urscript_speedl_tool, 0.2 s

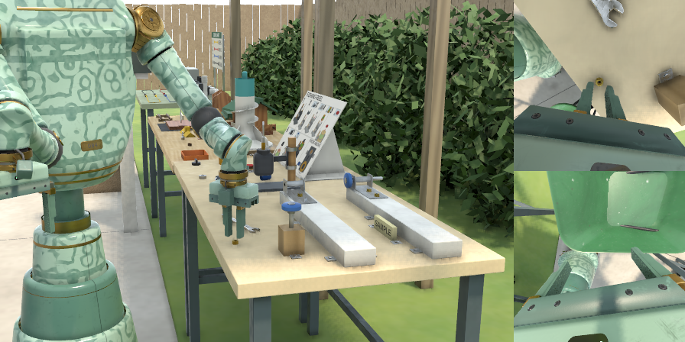R -427 357 1075, 0 100 0, -68 0 -73, 110. L -56 480 1448, 0 100 1, 87 0 -49, 22. Base. Camera 511, 0 22 98, 100 0 0

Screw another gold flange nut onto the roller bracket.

speedl(in_tool([0.000, 0.000, 0.000, 0.00, 0.00, 0.00]), a=5) # right
rq_move(0) # right
speedl(in_tool([0.012, -0.001, 0.060, 0.00, 0.00, 0.29]), a=5) # left
rq_move(204) # left
set_base([0.000, 0.000, 0.00])
